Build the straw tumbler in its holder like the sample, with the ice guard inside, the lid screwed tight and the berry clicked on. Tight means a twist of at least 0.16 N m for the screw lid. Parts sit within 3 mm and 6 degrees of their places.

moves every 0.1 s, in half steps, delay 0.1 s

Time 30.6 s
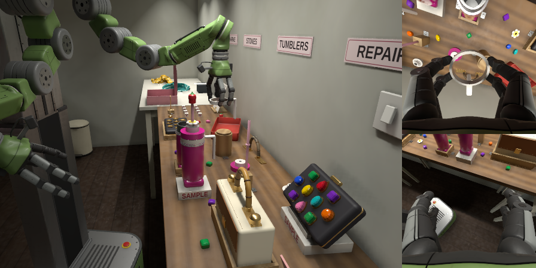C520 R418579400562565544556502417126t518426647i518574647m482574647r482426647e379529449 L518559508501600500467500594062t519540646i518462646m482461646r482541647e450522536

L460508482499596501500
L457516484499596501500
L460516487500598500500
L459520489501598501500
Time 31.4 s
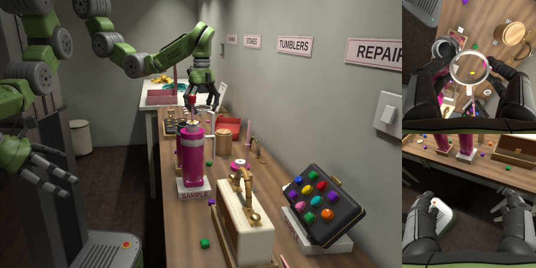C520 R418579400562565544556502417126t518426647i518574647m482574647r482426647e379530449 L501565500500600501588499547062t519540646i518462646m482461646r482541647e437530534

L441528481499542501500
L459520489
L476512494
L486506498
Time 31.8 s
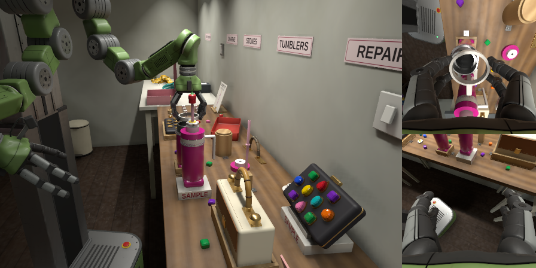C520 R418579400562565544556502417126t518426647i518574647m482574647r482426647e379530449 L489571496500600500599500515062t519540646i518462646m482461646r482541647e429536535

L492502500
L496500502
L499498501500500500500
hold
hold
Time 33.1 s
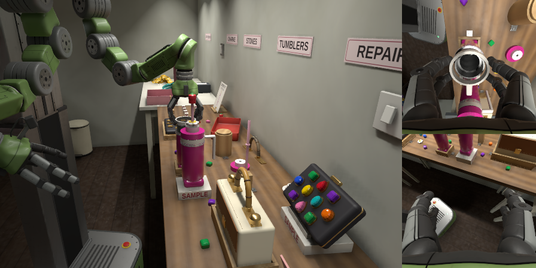C520 R418579400562565544556502417126t518426647i518574647m482574647r482426647e379530449 L487574496500600501599500515062t519540646i518462646m482461646r482541647e427537536

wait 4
L499498504
hold
hold
hold
L499504501
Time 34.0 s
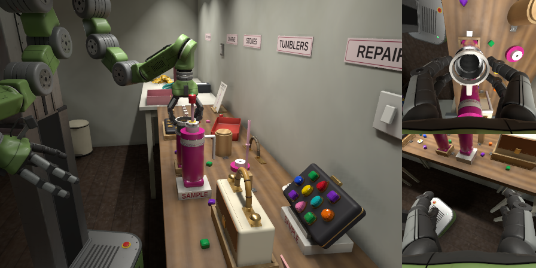C520 R418579400562565544556502417126t518426647i518574647m482574647r482426647e379530449 L487574496500600501599500515062t519540646i518462646m482461646r482541647e427538536

L497512500
L497520500
L499524501
L499528501
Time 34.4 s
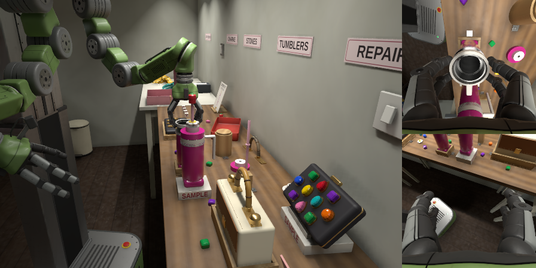C520 R418579400562565544556502417126t518426647i518574647m482574647r482426647e379530449 L487578496500600501599500515062t519540646i518462646m482461646r482541647e426539536

L497524503
L497514503
hold
hold
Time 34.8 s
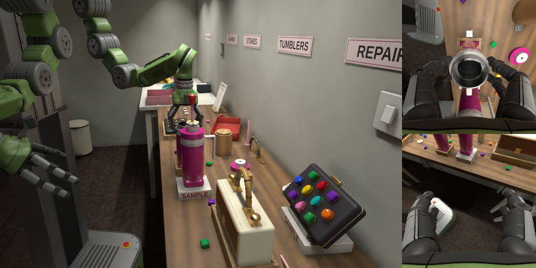C520 R418579400562565544556502417126t518426647i518574647m482574647r482426647e379530449 L487582496500600501599500515062t519540646i518462646m482461646r482541647e425541537

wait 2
L499500501
hold
Lt499492499i501518497m501518497r501478496
Li501518497m501518497r501478496
Li501518497m501518497r501478496
Li501518497m501518497r501478496
Lt500496500i501509499m501509499r501489499
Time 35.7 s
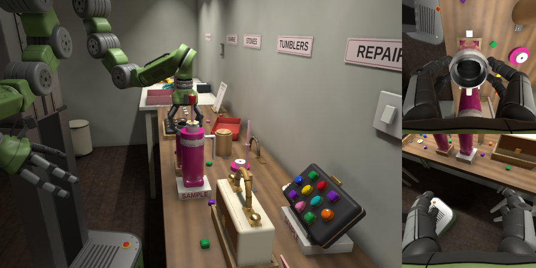C520 R418579400562565544556502417126t518426647i518574647m482574647r482426647e379530449 L487582496500600501599500515063t519541647i518462647m482460646r482542647e425541537

Lt501500500i500501500m500501500r500499500
Lt500501500i500499500m500499500r500501500
Lt500502500i500498500m500498500r500501500
Lt499502500i500498500m500498500r500501500
Lt500503500i500497500m500497500r500502500
L499500501t500507500i500490500m500493500r500508500
Lt500506500i500492500r500507500
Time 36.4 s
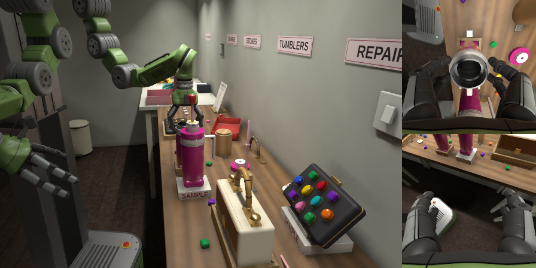C520 R418579400562565544556502417126t518426647i518574647m482574647r482426647e379530449 L487582496500600501599500515068t518544647i518459646m482458646r482544647e425541537

Lr500503500
Lt500501500
hold
hold
L499476501t500493500i500506500m500506500r500495500
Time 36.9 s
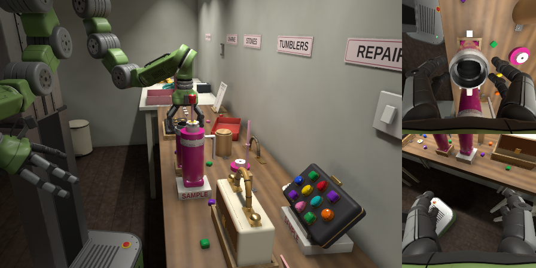C520 R418579400562565544556502417126t518426647i518574647m482574647r482426647e379530449 L487582496500600501599500515082t518549647i518452647m482452646r482549647e425541537

L500454500t500488500i500511500m500512500r500489500
L507436501500492497500t500489500i500512500m500512500r500488500
L516430504498478496500t500491500i500512500m500512500r500488500
L522440509494448492500t500489500i500512500m500512500r500488500
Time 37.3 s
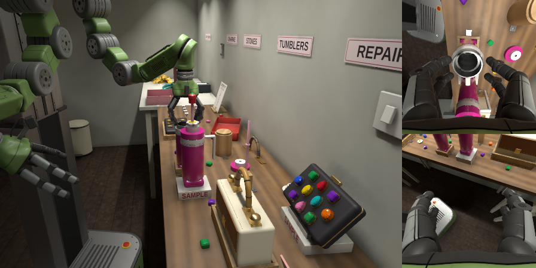C520 R418579400562565544556502417126t518426647i518574647m482574647r482426647e379530449 L488572495501600500598499520060t518538647i518462647m482462647r482539647e427537536

L525456515490420488500t500496499i500506499m500506499r500494499
L523468516487406488500t500484496i500522494m500522494r500478494
L525468515484404488500t500497500i500503500m500503500r500497500
L525468515480406489500t500491499i500512498m500512498r500488498
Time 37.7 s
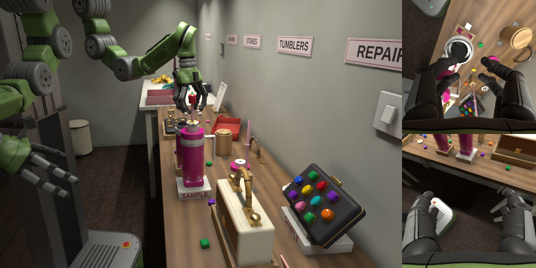C520 R418579400562565544556502417126t518426647i518574647m482574647r482426647e379530449 L495562498512599495565496576028t518524645i518480644m482480644r482521644e428533538

L523468513477408489500t500504502i500493503m500492503r500506503
L526466516476412491500m500494502
L529464516477422492500
L530462517484452496500
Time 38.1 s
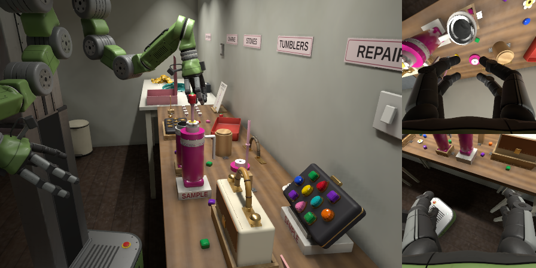C520 R418579400562565544556502417126t518426647i518574647m482574647r482426647e379530449 L500556500522597490513508599036t518527646i518475646m482475646r482525647e427532540

L529464516
L517476511500498500500r500501500
hold
hold
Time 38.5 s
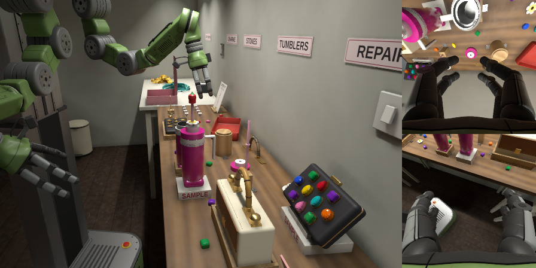C520 R418579400562565544556502417126t518426647i518574647m482574647r482426647e379530449 L505551502524596489499512599038t518527647i518473647m482473647r482527647e430528540

hold
L497498503
Le486476506
hold
